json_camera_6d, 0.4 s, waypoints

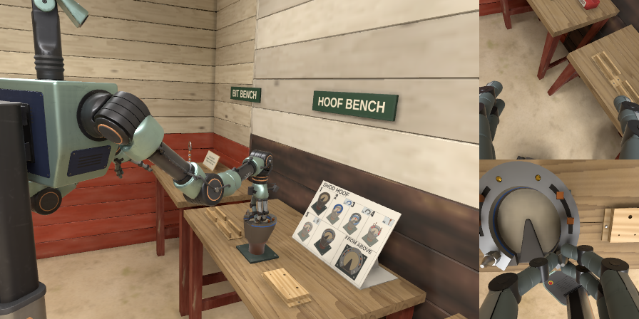R 69 229 1251, -5 97 23, 44 22 -87, 2, tips 0 -9 145, 12 10 147, -12 9 147. L -473 54 1443, 29 61 74, 96 -15 -25, 126, tips 0 75 145, 12 -74 147, -12 -74 147. Base. Camera 675, 4 -97 -22
{"right": {"position": [0.069, 0.229, 1.251], "rotation": [0.897, -0.059, 0.438, 0.439, 0.224, -0.870], "gripper": 0.002, "thumb": [0.000, -0.009, 0.145], "index": [0.012, 0.010, 0.147], "middle": [-0.012, 0.009, 0.147]}, "left": {"position": [-0.473, 0.054, 1.443], "rotation": [0.040, -0.776, 0.629, 0.955, -0.155, -0.252], "gripper": 0.126, "thumb": [0.000, 0.075, 0.145], "index": [0.012, -0.074, 0.147], "middle": [-0.012, -0.074, 0.147]}, "base": [0.000, 0.000, 0.000]}

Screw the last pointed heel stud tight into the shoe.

{"right": {"position": [0.072, 0.230, 1.251], "rotation": [0.932, 0.120, -0.342, -0.360, 0.194, -0.912], "gripper": 0.000, "thumb": [0.000, 0.009, 0.136], "index": [0.012, -0.004, 0.140], "middle": [-0.012, -0.006, 0.140]}, "left": {"position": [-0.473, 0.054, 1.443], "rotation": [0.040, -0.775, 0.630, 0.955, -0.155, -0.251], "gripper": 0.126, "thumb": [0.000, 0.074, 0.146], "index": [0.012, -0.073, 0.146], "middle": [-0.012, -0.073, 0.147]}, "base": [0.000, 0.000, 0.000]}
